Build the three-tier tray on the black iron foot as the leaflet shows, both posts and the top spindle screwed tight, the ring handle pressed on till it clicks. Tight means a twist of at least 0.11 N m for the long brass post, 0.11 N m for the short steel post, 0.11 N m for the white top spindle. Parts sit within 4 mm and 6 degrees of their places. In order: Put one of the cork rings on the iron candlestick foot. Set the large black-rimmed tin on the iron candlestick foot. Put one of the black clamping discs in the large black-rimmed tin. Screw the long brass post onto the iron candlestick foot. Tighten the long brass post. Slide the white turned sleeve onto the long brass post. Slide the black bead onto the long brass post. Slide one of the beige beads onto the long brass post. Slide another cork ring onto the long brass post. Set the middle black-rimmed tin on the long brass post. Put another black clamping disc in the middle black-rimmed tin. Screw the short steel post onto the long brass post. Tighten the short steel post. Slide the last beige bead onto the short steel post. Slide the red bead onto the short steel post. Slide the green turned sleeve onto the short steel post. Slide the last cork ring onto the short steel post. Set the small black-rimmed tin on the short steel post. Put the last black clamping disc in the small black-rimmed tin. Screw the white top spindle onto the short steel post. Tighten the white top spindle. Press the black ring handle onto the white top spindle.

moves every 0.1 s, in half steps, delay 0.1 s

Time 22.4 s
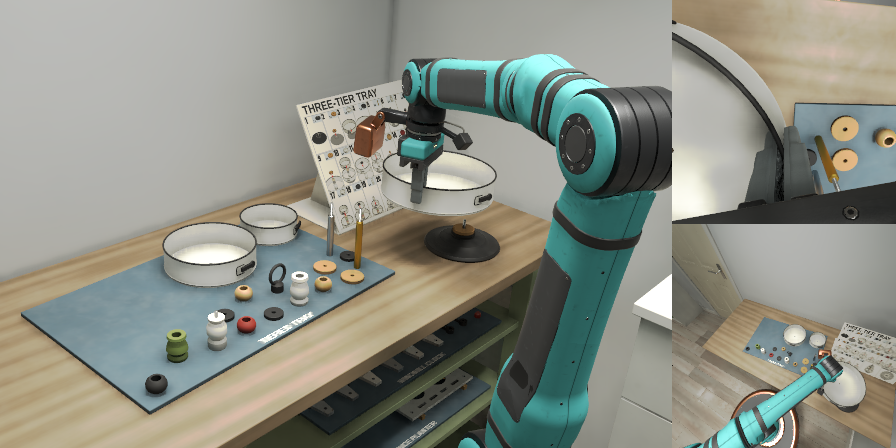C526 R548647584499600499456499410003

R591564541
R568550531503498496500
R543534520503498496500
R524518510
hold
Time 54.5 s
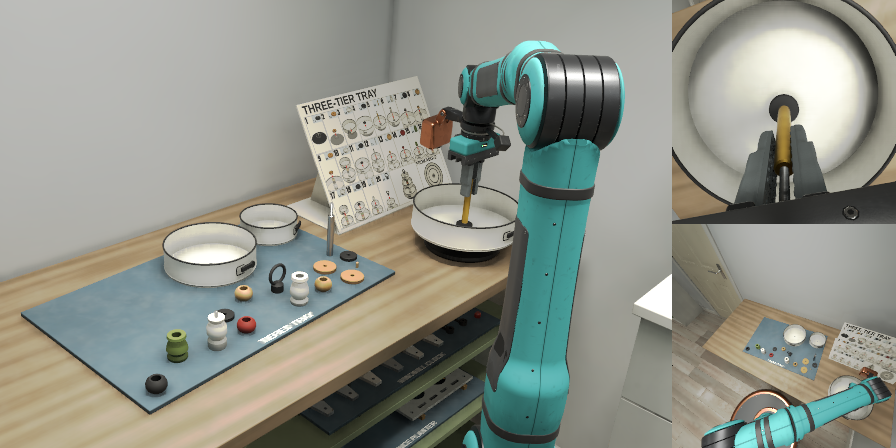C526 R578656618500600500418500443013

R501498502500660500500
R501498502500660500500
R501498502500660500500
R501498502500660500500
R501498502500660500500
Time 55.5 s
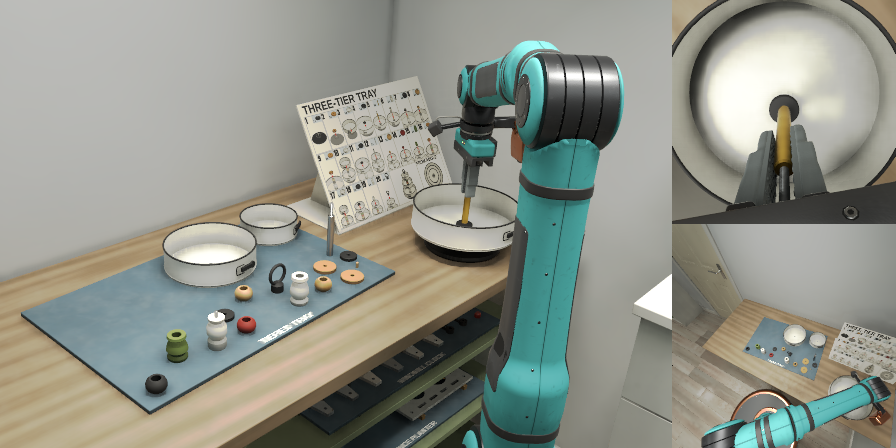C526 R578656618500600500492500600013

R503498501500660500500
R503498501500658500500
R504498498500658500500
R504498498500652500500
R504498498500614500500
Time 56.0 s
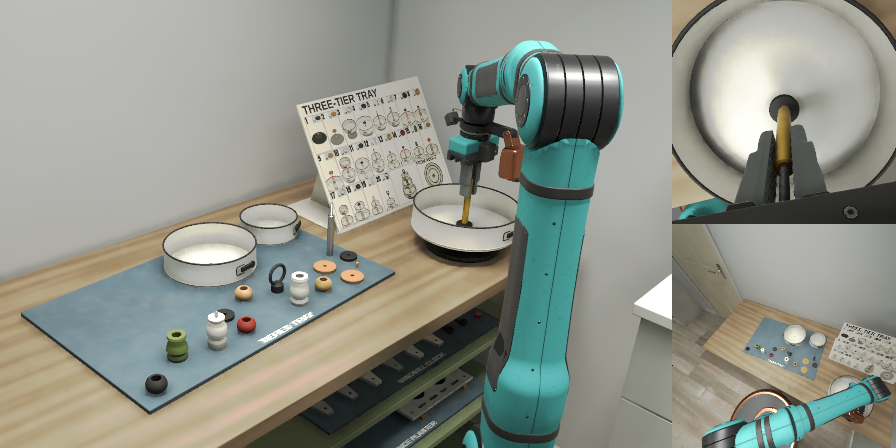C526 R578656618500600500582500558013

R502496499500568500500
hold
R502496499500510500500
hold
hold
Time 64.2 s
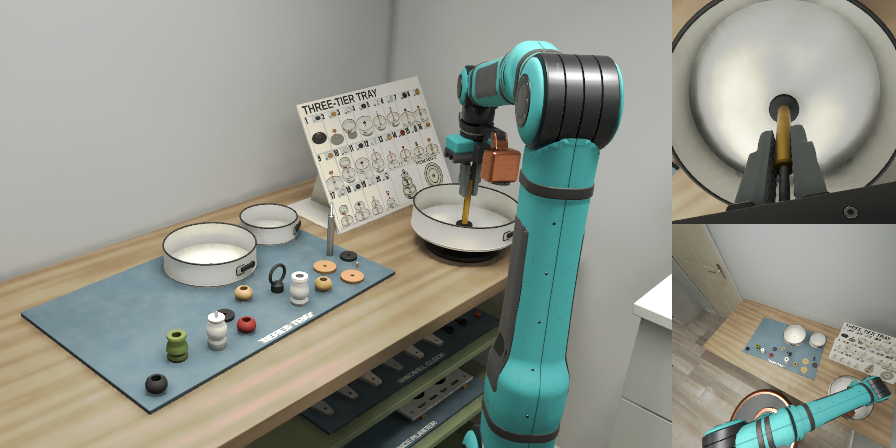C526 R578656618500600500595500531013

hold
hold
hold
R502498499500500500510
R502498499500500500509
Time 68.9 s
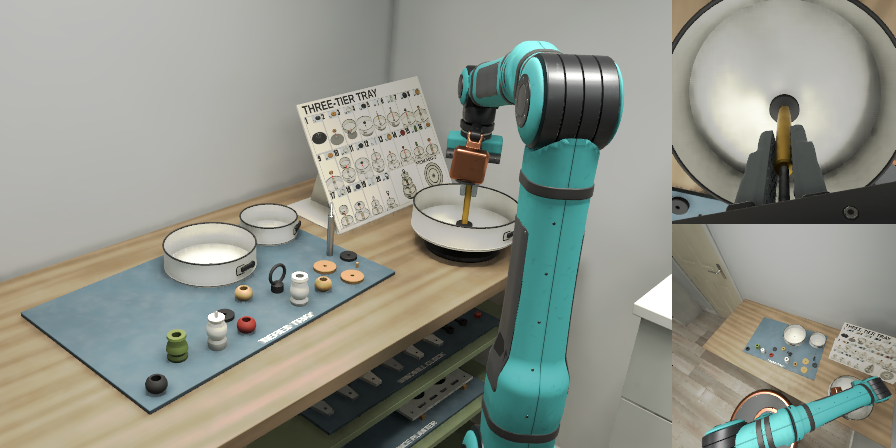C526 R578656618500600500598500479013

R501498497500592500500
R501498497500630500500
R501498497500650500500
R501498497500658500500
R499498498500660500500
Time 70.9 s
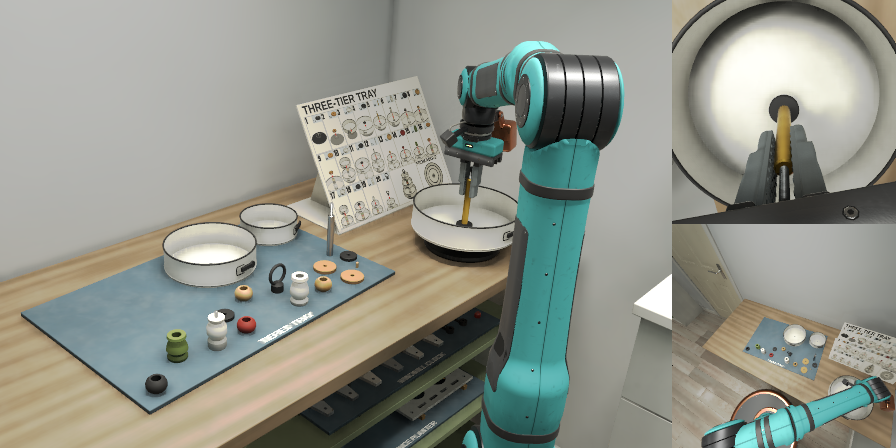C526 R578656618500600500427500568013

R503498501500660500500
R503498501500660500500
R503498501500660500500
R503498501500660500500
R502498499500660500500
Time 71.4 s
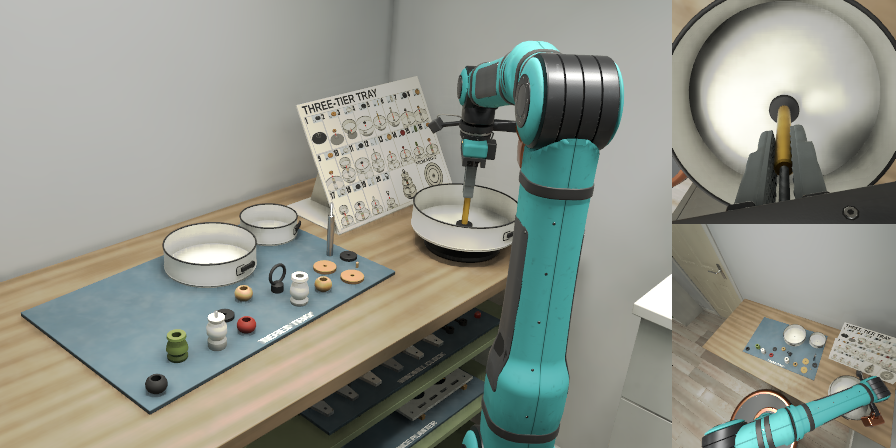C526 R578656618500600500522500598013

R502498499500660500500
R502498499500652500500
R502498499500612500500
R502498499500568500500
hold
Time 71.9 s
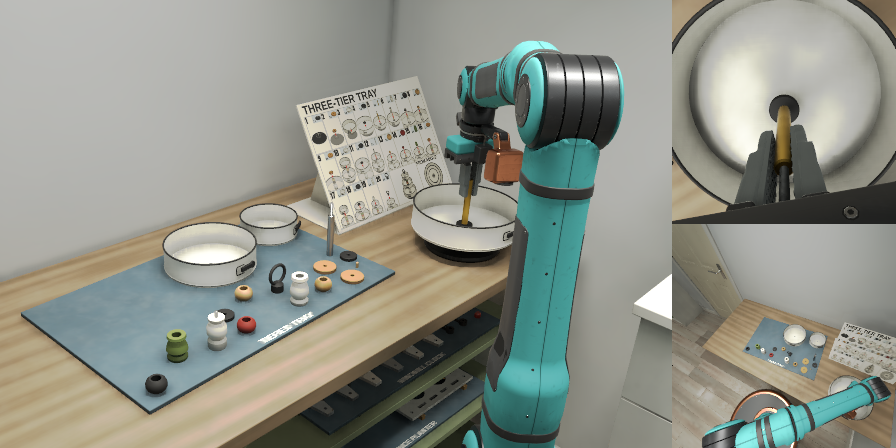C526 R578656618500600500594500534013

hold
hold
hold
R502498499500500500510
hold
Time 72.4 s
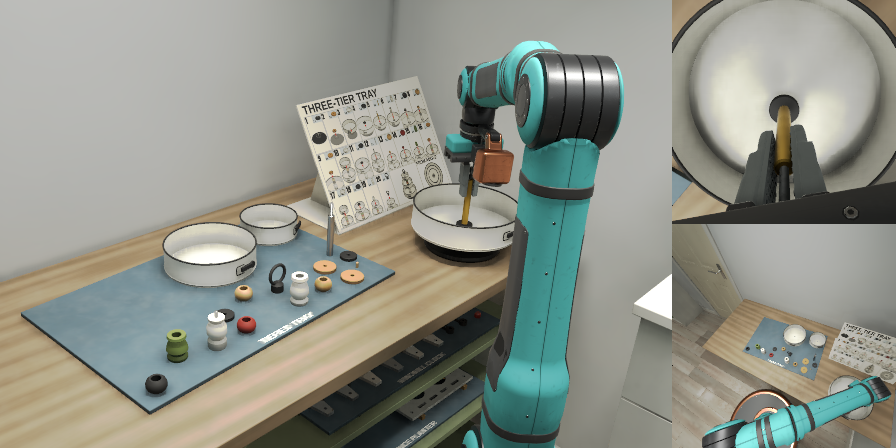C526 R578656618500600500598500522013

hold
hold
R501496497500492500500
R501496497500460500500
R501498497500420500500
R499498498500388500500
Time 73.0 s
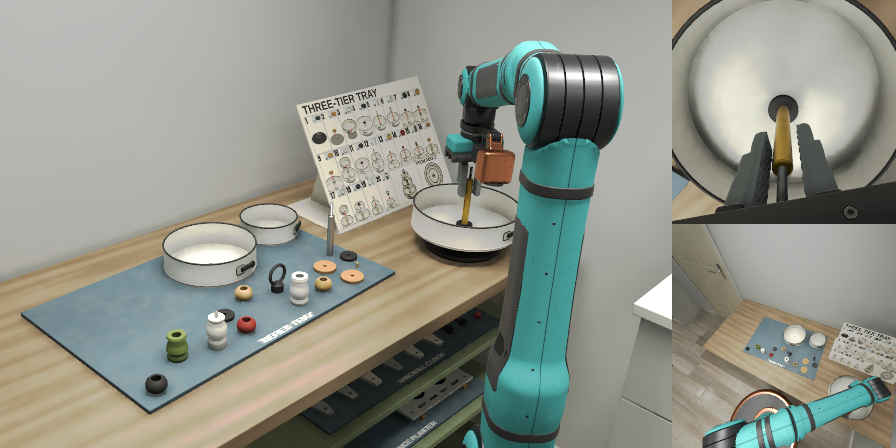C526 R578656618500600500597500526023

R499498498500370500500
R499498498500364500500
R499498498500362500500
R499498498500362500500
R499498498500362500500
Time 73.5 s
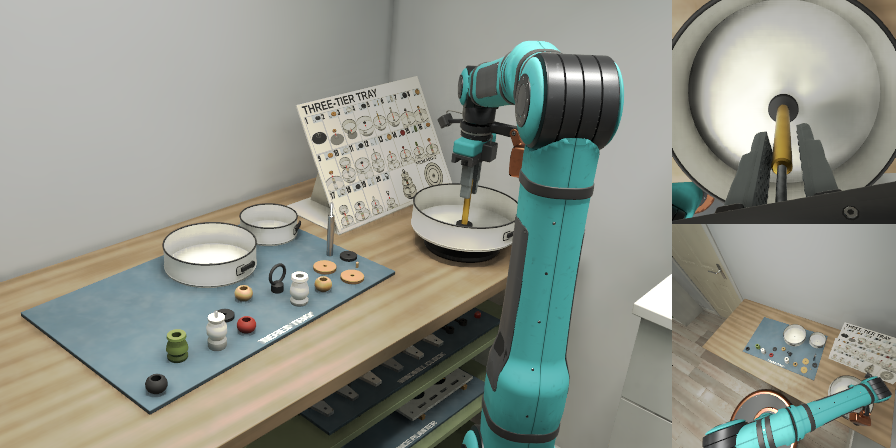C526 R578656618500600500550500587023

R501498497500362500500
R501498497503362501500
R501498497503362501500
R501496497501362502500
R499496498500362500500
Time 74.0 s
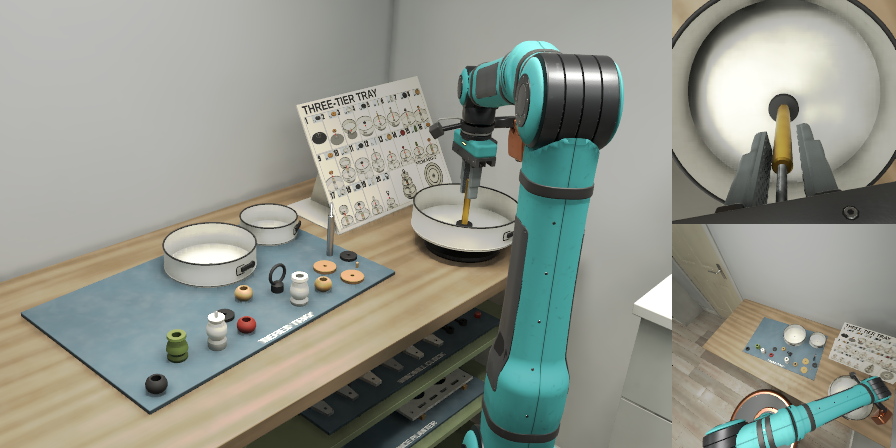C526 R578656618500600500463500593023

R500498500500370500500
R500498500500402500500
hold
hold
hold
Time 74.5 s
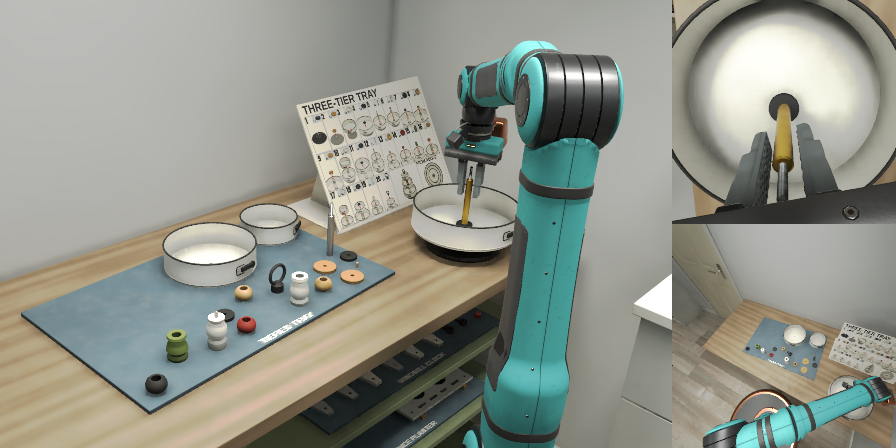C526 R578656618500600499409500542023

hold
R501498497501500502477
hold
hold
hold
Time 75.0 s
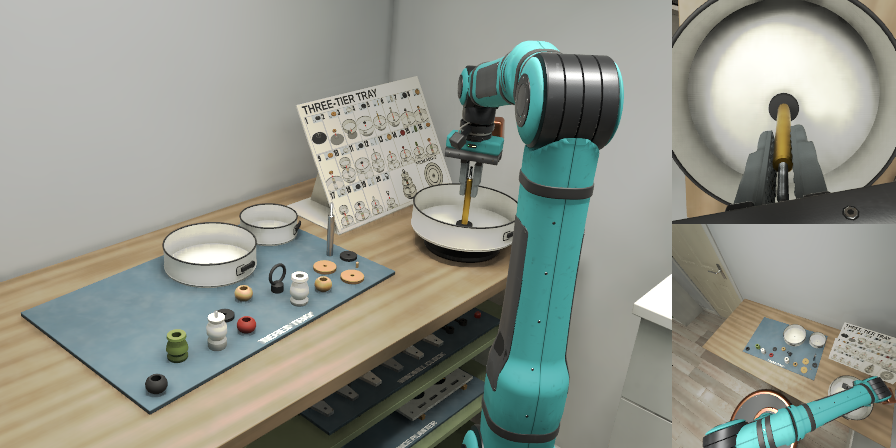C526 R578656618500600500408500538013

R501498497500506500500
R501498497500540500500
R501498497500578500500
R501498497500610500500
R499498498500626500500
R499498498500632500500
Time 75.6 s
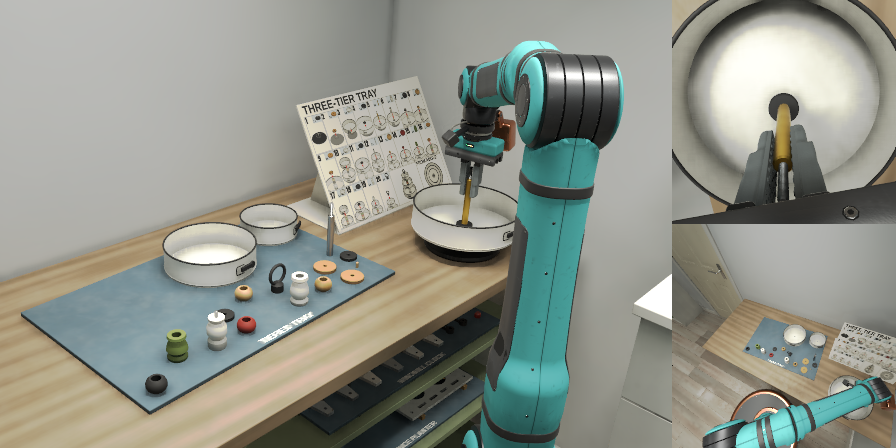C526 R578656618500600500423500564013

R499498498500636500500
R499498498500636500500
R499498498500636500500
R499498498500636500500
R500498500500636500500
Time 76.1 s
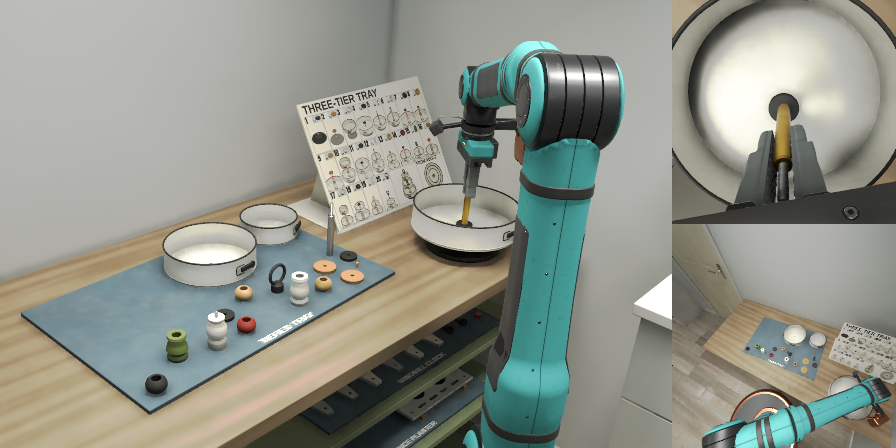C526 R578656618500600500500500600013

R498498501500636500500
R498498501500634500500
R498498501500620500500
R498498501500602500500
R501498502500578500500
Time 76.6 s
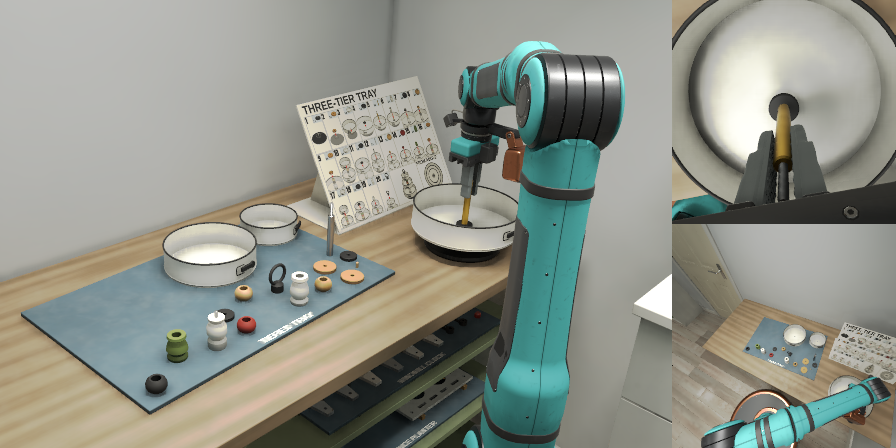C526 R578656618500600500576500565013

R501498502500556500500
R500498500500538500500
R502498499500526500500
R502498499500516500500
R502498499500510500500
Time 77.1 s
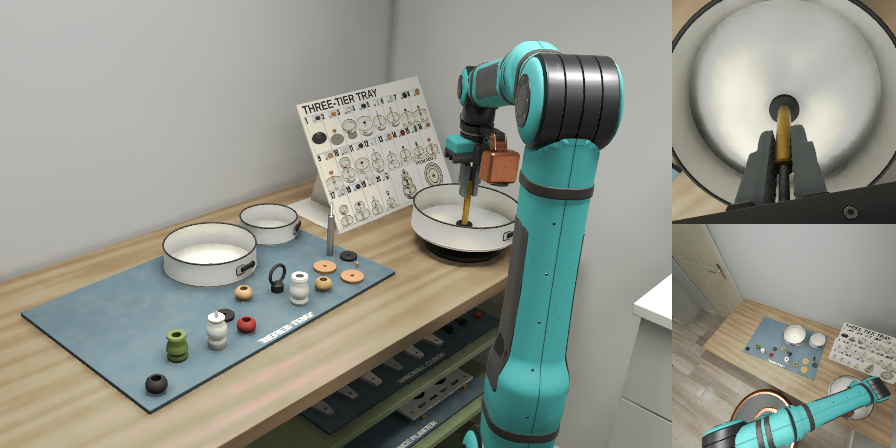C526 R578656618500600500595500531013

hold
hold
hold
hold
R502498499500500500515
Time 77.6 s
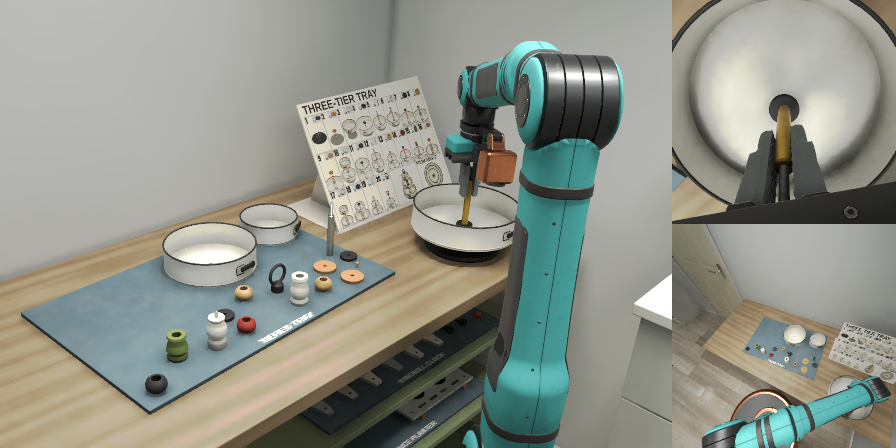C526 R578656618500600500596500527013

hold
hold
hold
R499488498
R499470498
R498440496
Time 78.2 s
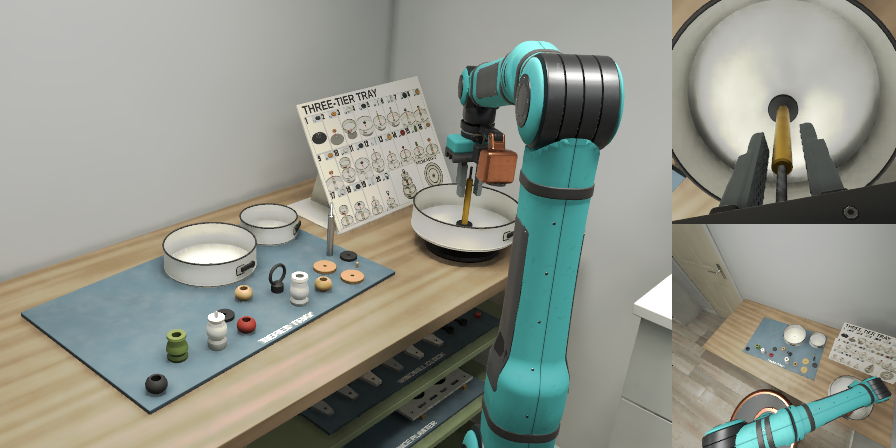C526 R578656618500600500596500527028

R498406496
R494388494
R490382490500498500500
R473398476500492500500
R453424460500486500500
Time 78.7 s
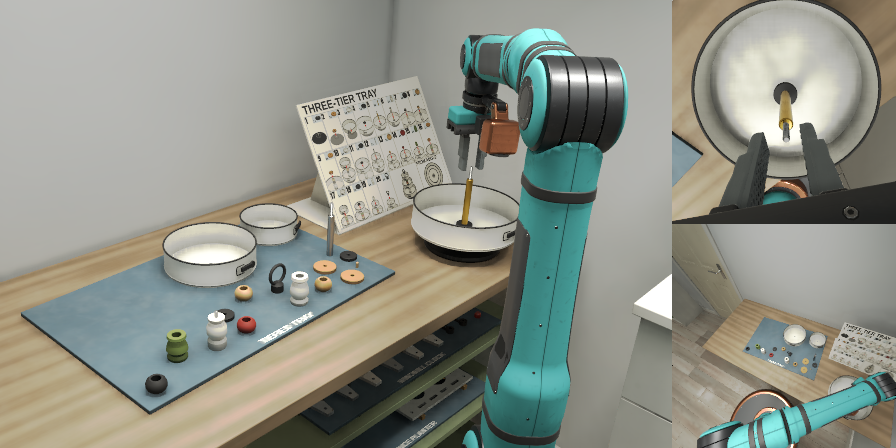C526 R577639617500600500596500527028

R428458439500478500500
R407492423500474500500
R394516412500470500518
R387534407500468500500
R386540405500466500500
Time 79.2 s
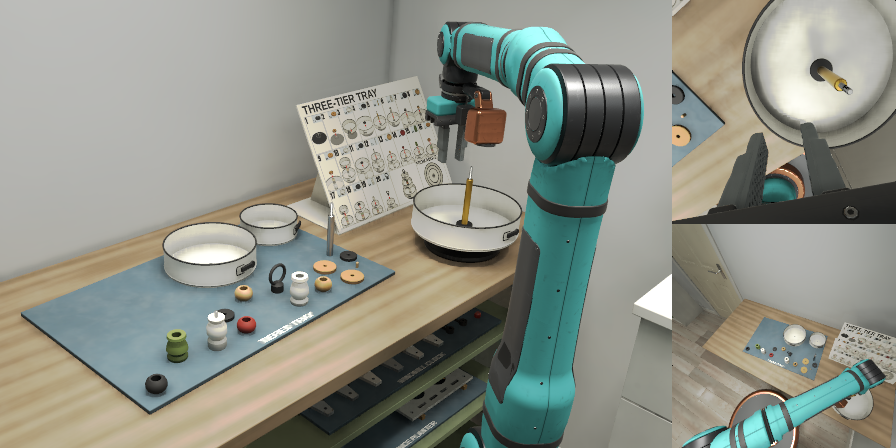C526 R562634606501600500591499541040

R385542404499466503500
R385544404499466503500
R385544404499466503500
R385544404498466501500
R385544404498466501500
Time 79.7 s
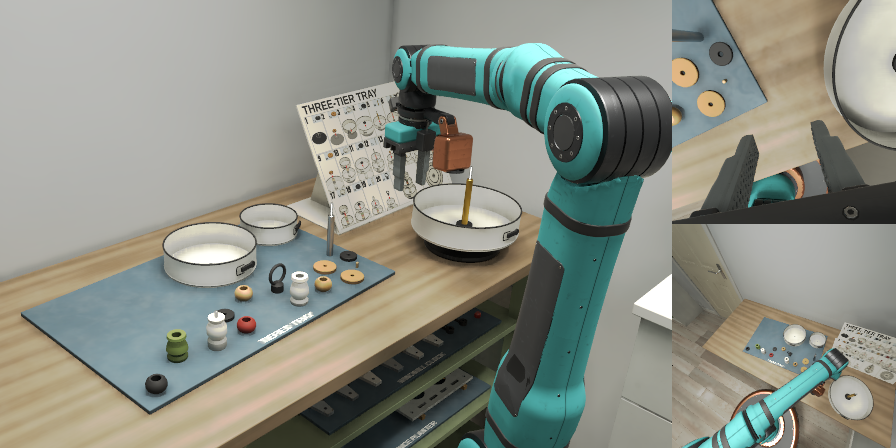C526 R541642588500600500580500560046

R383544405500466500500
R383544405501466502500
R384544402499466503500
R385544404499466503500
R385544404498466501500
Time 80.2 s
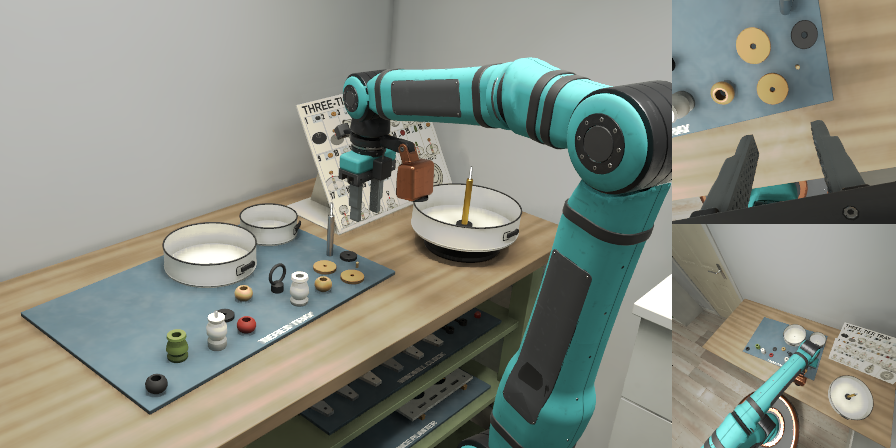C526 R519651571501600501565499576046

R386544405498466501500
R391542410498468501500
R402538417499472503500
R418530431499476503500
R439522447499482503500
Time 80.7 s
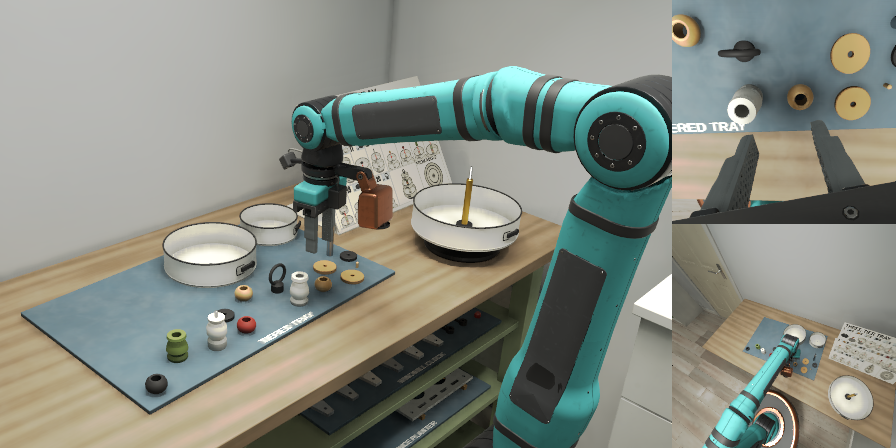C526 R498659555501600500548499588046

R460514465
R478508480
hold
hold
R499498498500498500500
